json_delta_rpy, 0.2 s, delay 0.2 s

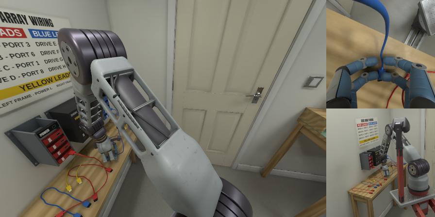R 796 70 828, -7 -15 -99, -91 42 0, 9, tips 18 -13 131, 18 13 130, -18 7 126, -18 -13 131. Base. Camera 276 132 1414, 65 -56 -51, -65 -76 0

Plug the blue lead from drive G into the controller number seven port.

{"arm": {"middle": {"middle_x": 0.0, "middle_y": 2.6, "middle_z": 1.1}}}
